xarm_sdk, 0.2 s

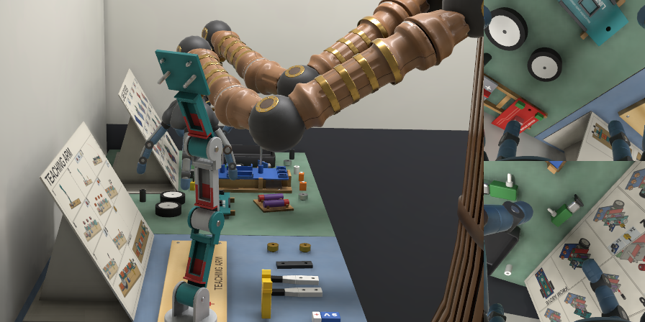R 666 -368 121, 17 -3 -99, 98 -4 17, 89, tips 0 -61 179, 146 0 157, 0 48 179, -146 0 157. L 667 -28 112, 5 2 -100, -100 -5 -5, 195, tips 0 110 179, 110 0 179, 0 -110 179, -110 0 179. Base. Camera 501 1831 652, 2 -96 -27, -100 -3 2
right.set_servo_cartesian([665.6, -368.2, 121.2, 170.3, 1.4, 87.4])
right.set_gripper_position(388)
right.move_thumb(0.0, -61.0, 179.3)
right.move_index(145.6, 0.0, 157.4)
right.move_middle(0.0, 47.9, 179.4)
right.move_ring(-145.6, 0.0, 157.4)
left.set_servo_cartesian([667.3, -27.7, 112.3, -177.1, 1.1, -87.2])
left.set_gripper_position(850)
left.move_thumb(0.0, 109.8, 178.8)
left.move_index(109.8, 0.0, 178.8)
left.move_middle(0.0, -109.8, 178.8)
left.move_ring(-109.8, 0.0, 178.8)
base.move(0.0, 0.0, 0.0)

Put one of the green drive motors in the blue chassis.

right.set_servo_cartesian([672.6, -368.0, 110.4, 171.3, 0.8, 86.9])
right.set_gripper_position(290)
right.move_thumb(0.0, -48.0, 179.3)
right.move_index(145.7, 0.0, 157.3)
right.move_middle(0.0, 34.9, 179.4)
right.move_ring(-145.7, 0.0, 157.3)
